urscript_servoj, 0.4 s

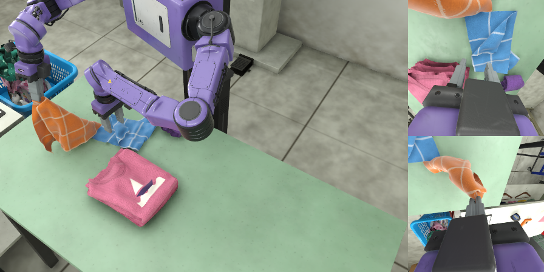R joints 72 24 118 97 -71 -127 -10, 538 -45 1042, 25 7 -97, 84 48 25, 2. L joints 72 40 92 122 -72 -107 36, 377 83 902, 0 0 -100, -98 -18 0, 45. Torso joints 783. Base. Camera 720 919 1835, -43 -48 -76, -74 67 0
servoj([1.2638, 0.4116, 2.0509, 1.6996, -1.2461, -2.2169, -0.1822]) # right
rq_move(249) # right
servoj([1.2643, 0.6988, 1.5976, 2.1213, -1.2613, -1.8727, 0.6253]) # left
rq_move(134) # left
set_torso([0.783])
set_base([0.000, 0.000, 0.0000])

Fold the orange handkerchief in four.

servoj([1.2137, 0.5130, 2.0684, 1.7459, -1.2771, -2.1651, -0.2077]) # right
rq_move(255) # right
set_base([0.000, 0.000, 0.0001])
